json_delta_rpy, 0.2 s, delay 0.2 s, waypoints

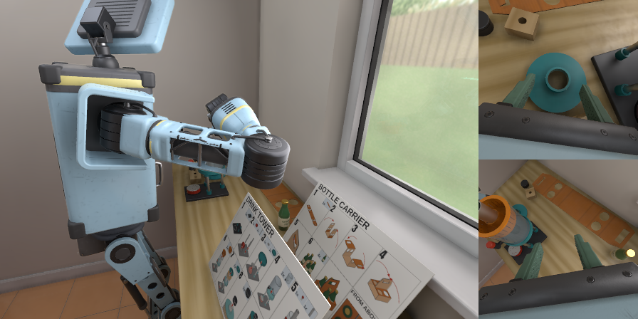R 389 -93 325, 49 41 -77, 64 -77 -1, 54. L 445 304 57, 46 -46 -76, -71 -71 0, 75. Base. Camera -50 -870 641, 46 79 -40, 86 -51 -1

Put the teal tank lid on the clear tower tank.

{"right": {"rotation": {"roll": 0.2, "pitch": -0.3, "yaw": 0.3}}, "left": {"position": {"x": 16.1, "y": -17.4, "z": -28.8}, "rotation": {"roll": 0.0, "pitch": -0.7, "yaw": 0.6}}, "base": {"forward": 0.6, "left": 0.4, "turn_left": 0.0}}
